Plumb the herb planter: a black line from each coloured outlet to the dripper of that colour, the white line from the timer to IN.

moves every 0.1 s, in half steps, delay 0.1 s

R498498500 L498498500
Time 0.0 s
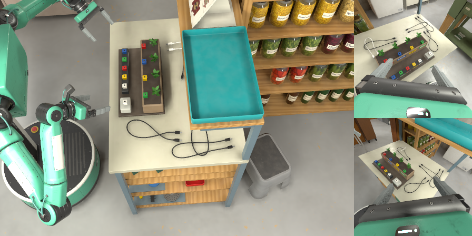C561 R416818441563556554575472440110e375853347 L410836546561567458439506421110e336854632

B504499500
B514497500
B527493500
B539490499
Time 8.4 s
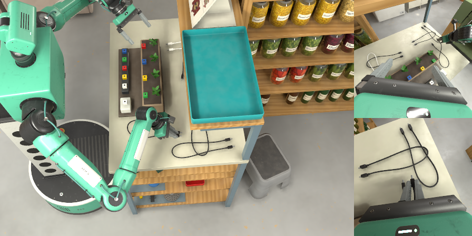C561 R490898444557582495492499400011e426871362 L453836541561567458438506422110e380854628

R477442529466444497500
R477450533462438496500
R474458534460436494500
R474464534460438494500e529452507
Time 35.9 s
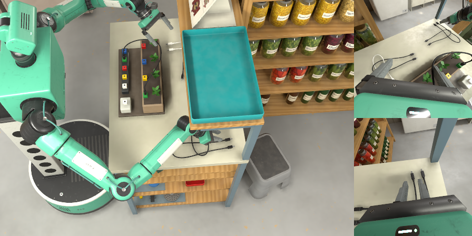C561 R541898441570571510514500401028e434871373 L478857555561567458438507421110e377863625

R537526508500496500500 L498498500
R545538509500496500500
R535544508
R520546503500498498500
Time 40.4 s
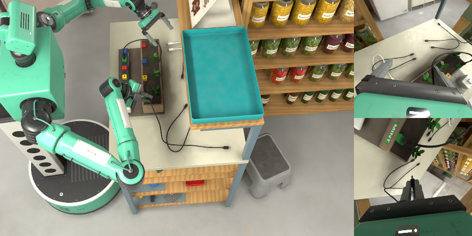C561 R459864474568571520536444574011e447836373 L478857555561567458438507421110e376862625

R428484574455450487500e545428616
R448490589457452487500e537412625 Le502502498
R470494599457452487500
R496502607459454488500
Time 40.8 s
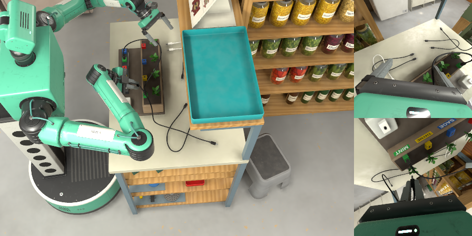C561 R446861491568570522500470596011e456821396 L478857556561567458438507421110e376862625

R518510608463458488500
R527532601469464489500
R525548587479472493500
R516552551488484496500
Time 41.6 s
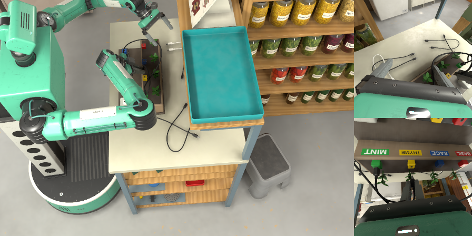C561 R451874518567571523467501594011e458816425 L478857555561567458438507421110e377862625

hold
R500514502500500502500
R502530502
R502532502500500502500
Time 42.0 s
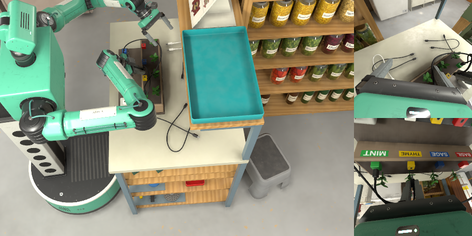C561 R451876518566572523467500594011e458817425 L478857556561567458438507421110e377862625

R498526500
R496518497
R498514498
R498512498
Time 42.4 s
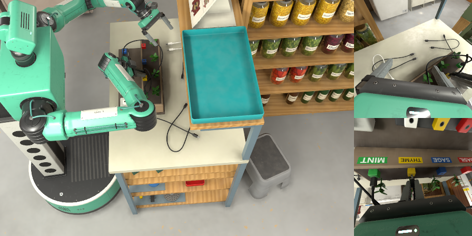C561 R452881519566572523467500594011e458820426 L478857556561567458438507421110e377862625

R498512498
hold
hold
hold
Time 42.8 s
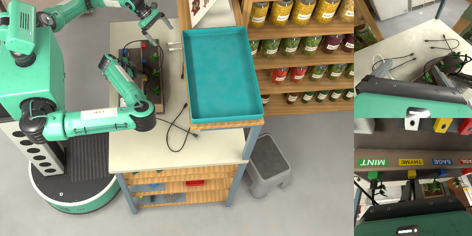C561 R452883518566572523467500594011e458821427 L478857556561567458438507421110e377862625

hold
R500512498499500504500
R500520498499500508500
R500528498496500512500
R500534500496500516500
R500530498497500508500
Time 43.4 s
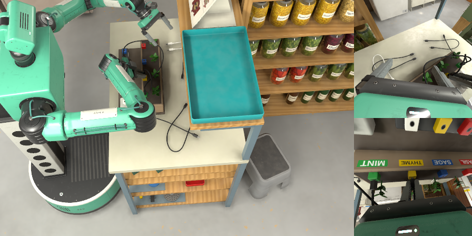C561 R452884518564573522467500595011e458822426 L478857555561567458438507421110e377862625

R498528498500498498500
R498528498501498492500
R496526497501498492500
R498516498500500500500
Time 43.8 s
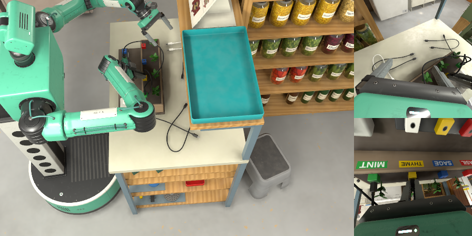C561 R452884518568570523467500595011e458822427 L478857555561567458438507421110e377863625

R498508498499500506500
R498500498497500508500
R498496498
hold
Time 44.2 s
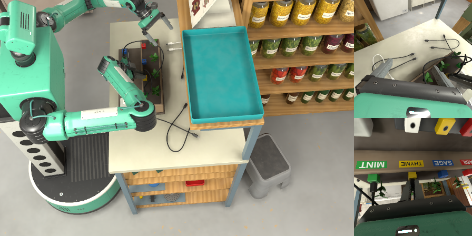C561 R452884518568569523468500595011e458822427 L479858556561567458438507421110e377863625

hold
hold
hold
R498494500500500500517 L492498501
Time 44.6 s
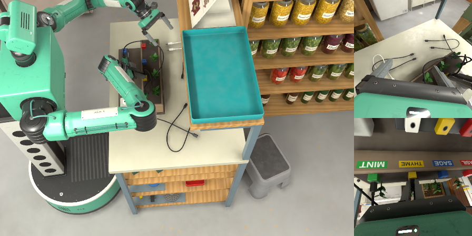C561 R452884518567571523467500595011e458822427 L478857556561567458438507421110e377862625

R496492497 L483496503
R485484494 L470492508
R473474490 L464492511
R454454485 L470494510
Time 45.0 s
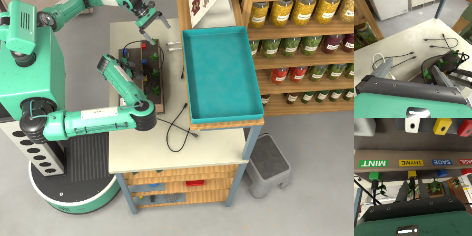C561 R450882518567571523467500595028e458821427 L474856557561567458438507421110e374861627

R443438479e499480504 L479496505
R450444480e499480504 L488496500
R468462485
R483482493
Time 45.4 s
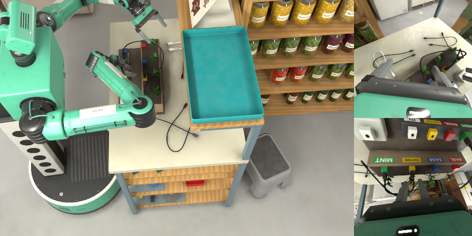C561 R440871514567571523467500594028e458817428 L471856558561567458438507421110e369860629

R492494497 L500500500
hold
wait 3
R498500498
hold
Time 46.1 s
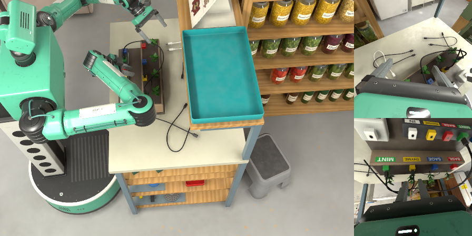C561 R439870514567571523467501595028e458815429 L471856559561567458438507421110e369859629

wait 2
R498496498 L498494498
R498484498e501488496 L498484498e504490499
R499468496e501472496 L498468498e502474498
R497454495e501458496 L496454497e502460498
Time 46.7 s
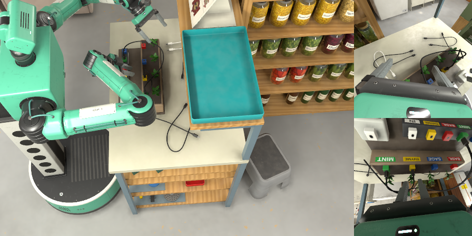C561 R439869514567571523467501595028e457814429 L471855559561567458438507421110e369858629

R496446497e501450496 L497444495e506456499
R498448498e501452496 L496446497e506458499
R498454498e501458496 L498454498e504460499
R498458498e500462498 L498460498e502462498
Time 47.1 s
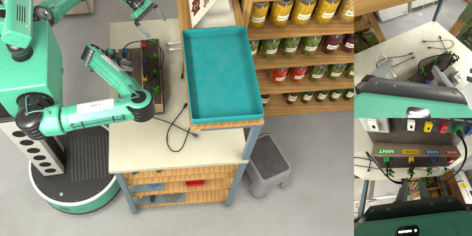C561 R439858514567571523467501595028e457804429 L471844559561567458438507421110e370849629

R498460498e500462498 L498460498e502462498
R498462498e500464498 L498460498e500464498
R498460498e500462498 L498458498e500460498
R498456498e500458498 L499456496e500458498
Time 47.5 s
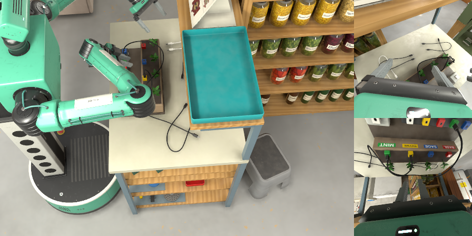C561 R439850514567571523467501595028e457796428 L471836559561567458438507421110e370841629

R498460498e500460498 L498462498e498458500
R498474498e500472498 L498474498e496470499
hold
hold
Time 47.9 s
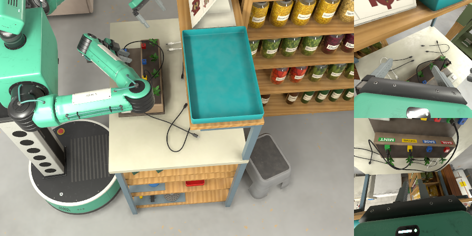C561 R439843514567571523467500595028e458788429 L471829559561567458438507421110e369832629

hold
hold
hold
R507502491508504503500 L492502489487500504500
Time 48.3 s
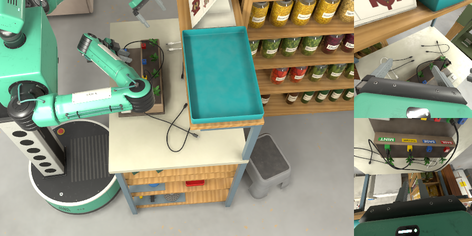C561 R439843514567571523467501595028e458788429 L471829559561567458438507421110e369832629

R523510481515510506500 L489508480474500508500
R543522468528522513500 L486512472459498514500
R559528461542532519500 L485512467447494518500
R563532457549538524500 L486508472436488522500
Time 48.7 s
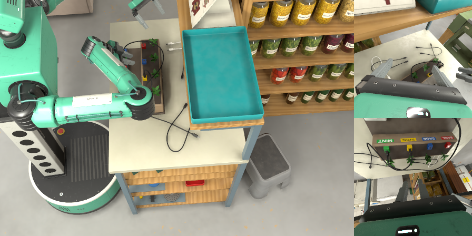C561 R444845511565571525475489596028e458792420 L469830556558562447439490422110e366835629

R561534457551540524500 L489500480432484524500
R555534460551542526500 L495494493431480526500
R552534464550542528500 L501494504433476526484
R550532465550542530500 L508492515435472526500
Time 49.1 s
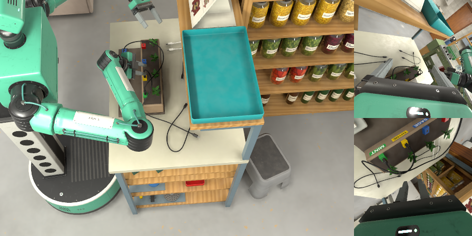C561 R457852502560573533509453588028e455808397 L468831552556541428453443432110e358843627

R548534463550544532500 L513490522435470526482
R546534465549544534500 L511484520433472528500
R546536467547544536500 L510478514433478526484e478546470
R543538468547542538500 L510474512431480526500e485546467
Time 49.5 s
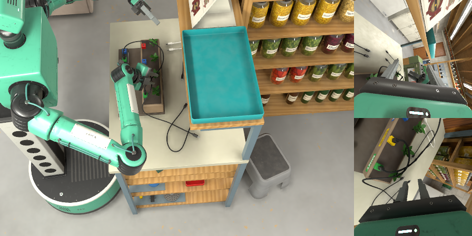C561 R468860495555573541547433557028e447822380 L470830556565516426479410462077e350851623

R543542468545542537500 L512474514431480526483
R543544470544544539500 L512474512433480528500
R543546472542544541500 L515476510435480530484
R543548472540544543500 L516480504434482534500
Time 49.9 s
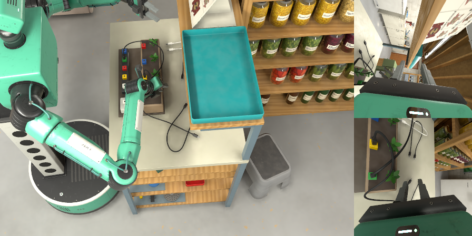C561 R478869489548573549578439515028e438833370 L473825560575494434501400510044e346858618

R542552474538542542500 L514482498436482535500
R542552476534538540500 L509486491440486533500
R540550478531534537500 L505490491444488532500e527366571
R537556482529534535500 L505498493446488534500e535384550
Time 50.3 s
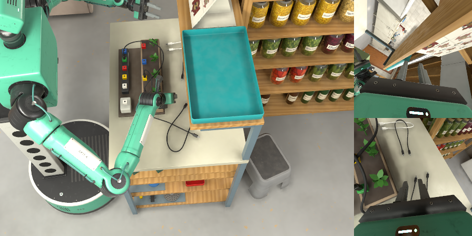C561 R487880484541573556591468475028e431842367 L476821560585486449519418554028e347843628

R539568484527534537500 L507506493443484540500e536422528
R534568491522526530500 L507518491440484545500
R522554499 L507528493442484550500
R510534504 L509538495446484550500
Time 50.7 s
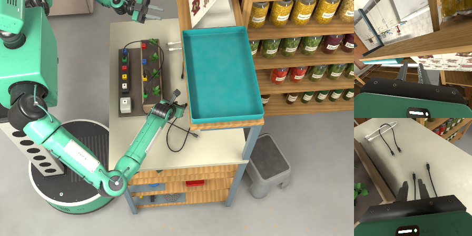C561 R496894481535571561587498451028e427849369 L478823558593492464529456585028e353825635

R500514502500500500500 L510550500447484553500
R498500500 L512560502449482555500
L515568506451482555500
L519572507453484555500
